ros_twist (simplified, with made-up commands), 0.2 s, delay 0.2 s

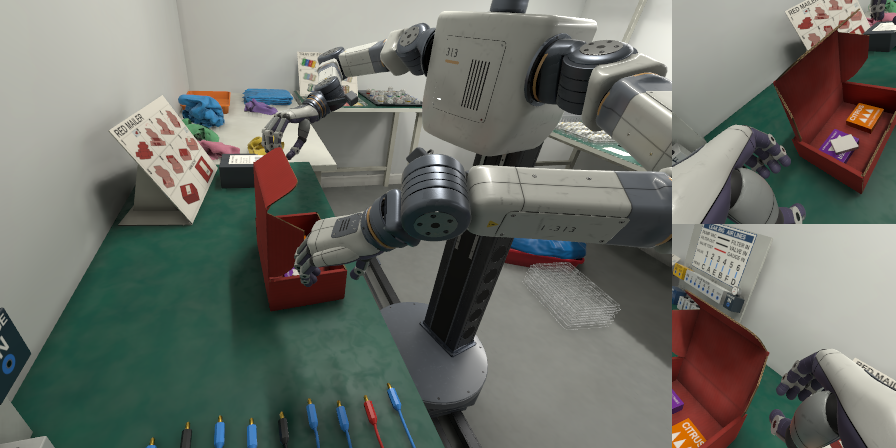R 474 -182 205, 42 34 -84, 87 12 48, 20, tips 17 36 121, 20 69 125, 4 73 125, -12 79 122, -27 81 109. L 547 200 159, -17 -25 -95, -74 68 -4, 44, tips 15 -17 124, 21 -76 126, 4 -77 125, -13 -77 122, -27 -79 109. Base. Camera 773 556 496, -45 -73 -52, -87 49 6

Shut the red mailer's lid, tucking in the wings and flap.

right_twist: {linear: {x: 0.152, y: 0.045, z: -0.003}, angular: {x: 0.19, y: 0.72, z: 0.19}}
right_gripper: {position: 0.044}
right_thumb: {thumb_x: 0.000, thumb_y: 0.000, thumb_z: 0.000}
right_index: {index_x: 0.000, index_y: 0.000, index_z: 0.000}
right_middle: {middle_x: 0.000, middle_y: 0.000, middle_z: 0.000}
right_ring: {ring_x: 0.000, ring_y: 0.000, ring_z: 0.000}
right_little: {little_x: 0.000, little_y: 0.000, little_z: 0.000}
left_twist: {linear: {x: 0.104, y: -0.121, z: 0.051}, angular: {x: -0.20, y: 0.18, z: 0.11}}
left_gripper: {position: 0.045}
left_thumb: {thumb_x: 0.000, thumb_y: 0.000, thumb_z: 0.000}
left_index: {index_x: 0.000, index_y: 0.000, index_z: 0.000}
left_middle: {middle_x: 0.000, middle_y: 0.000, middle_z: 0.000}
left_ring: {ring_x: 0.000, ring_y: 0.000, ring_z: 0.000}
left_little: {little_x: 0.000, little_y: 0.000, little_z: 0.000}
cmd_vel: {linear: {x: 0.000, y: 0.000}, angular: {z: 0.00}}
